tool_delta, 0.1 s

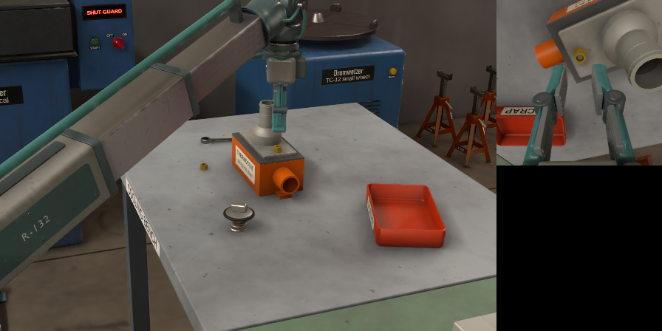R 67 490 1335, 0 100 0, 1 0 100, 25. Base. Camera 635, 1 40 92, 100 -2 0

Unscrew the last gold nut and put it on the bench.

R500500500500500567500 B500500500
